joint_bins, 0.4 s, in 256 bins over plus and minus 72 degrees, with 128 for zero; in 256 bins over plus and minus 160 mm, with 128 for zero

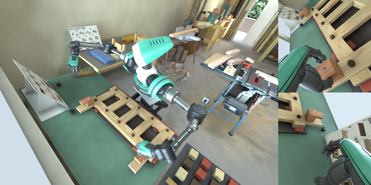R joints 114 70 -84 87 119 -79 -46, 546 -317 168, 1 0 -100, 44 90 0, 59, tips 15 9 124, 24 84 125, 6 84 125, -10 40 66, -21 39 59. L joints 49 100 -36 85 135 -89 -88, 404 498 106, 1 1 -100, -23 97 1, 38, tips 16 -21 124, 24 -75 126, 6 -75 125, -10 -43 56, -22 -42 50. Torso joints 162. Base. Camera 716 705 849, -50 -58 -65, -83 53 16

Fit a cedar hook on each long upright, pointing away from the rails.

128 128 128 128 128 128 128 158 128 128 128 128 128 128 128 128 128 128 128 128 128 128 128 127 128 126 128 128 130 126 62 128 128 128 128 128 128 128 128 128 128 128 128 128 128 128 128 128 128 128
